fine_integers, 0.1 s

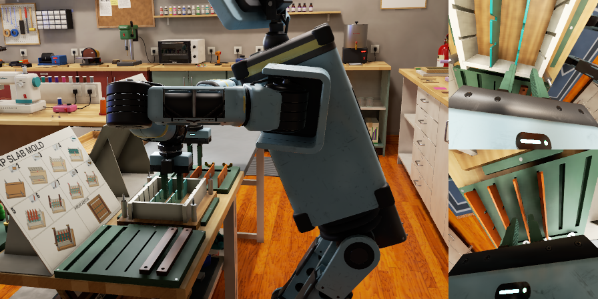R 401 -278 67, 0 0 -100, 100 0 0, 20. L 378 65 73, 0 0 -100, -100 -1 0, 30. Base. Camera -27 1306 555, 19 -95 -26, -98 -19 -2
40056,-27813,6678,22194,22200,-22,2013,37769,6520,7317,-22266,22118,18,2997,0,0,0

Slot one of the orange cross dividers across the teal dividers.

40054,-27815,6699,22187,22203,-23,2013,37065,11722,7379,-22260,22111,98,2996,4,3,0
